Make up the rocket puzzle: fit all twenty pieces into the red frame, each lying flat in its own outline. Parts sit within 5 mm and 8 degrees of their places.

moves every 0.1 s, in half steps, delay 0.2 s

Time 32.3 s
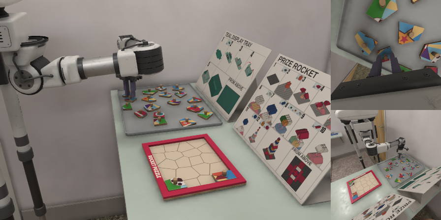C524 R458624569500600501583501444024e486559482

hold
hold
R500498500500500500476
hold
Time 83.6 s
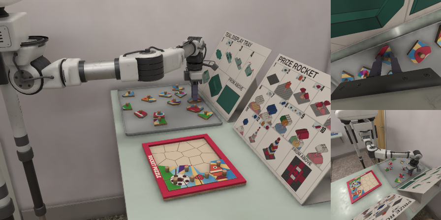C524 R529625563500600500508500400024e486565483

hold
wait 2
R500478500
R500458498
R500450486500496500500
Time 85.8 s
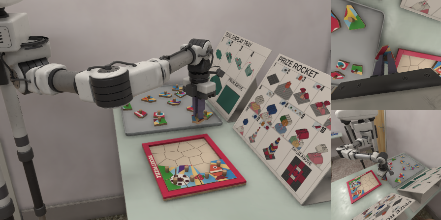C524 R526614490500600501567500425011e466561422

R497504372500466500500e441508445
R495508372500468500500e439508449
R495508374500468500500e444506457
R495512388498470500500
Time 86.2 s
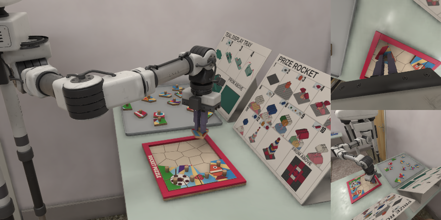C524 R525614465500600501582501443011e453562409

R497510404498476500500
R499512430498482500500
R501508450500488500500
R500504476
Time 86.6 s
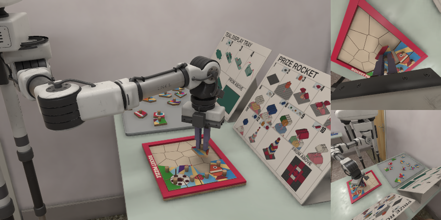C524 R524616442500600501592501460011e443564402

R500502492500498500500
R500500500
hold
hold
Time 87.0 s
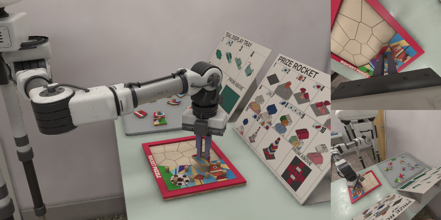C524 R524617435500600501594501465011e441565401

R498508502
R498516504500500498500
R498522504
R500522502e496504498
R500522500
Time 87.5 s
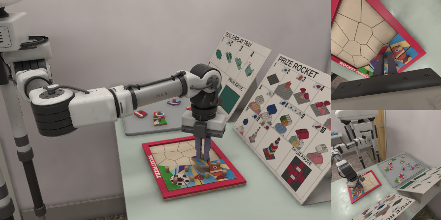C524 R524619436500600501594500465011e440566401

R500520498
R502514496
R502510494
hold
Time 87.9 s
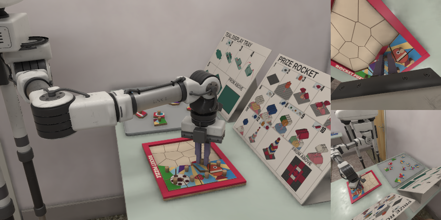C524 R524623436501600501594500465011e440567400

R500502498
hold
hold
R500502500500500500513
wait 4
